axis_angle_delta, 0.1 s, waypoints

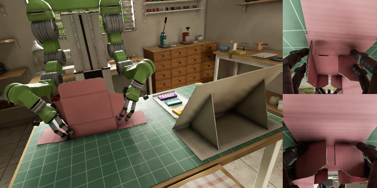R 501 -114 27, -1 58 -81, -100 -2 0, 101, tips 19 -57 146, 18 60 147, -18 73 143, -18 -70 144. L 489 134 37, 1 -57 -82, 100 2 0, 79, tips 19 47 146, 18 -48 147, -18 -53 151, -18 57 150. Base. Camera 1206 89 453, -89 19 -41, 25 96 -9

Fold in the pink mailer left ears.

right position: -0.2 0.3 -1.0; rotation: -0.69 -0.22 0.69 1.2; gripper: 9.9; thumb: 0.0 0.2 0.0; index: 0.0 0.0 0.0; middle: 0.0 -5.4 0.2; ring: 0.0 5.2 0.1
left position: 0.2 1.8 0.8; rotation: -0.08 -0.27 -0.96 0.6; gripper: 7.9; thumb: 0.0 0.0 0.0; index: 0.0 0.1 0.0; middle: 0.0 0.6 0.1; ring: 0.0 -0.2 0.0
base: 0.0 0.0 0.1
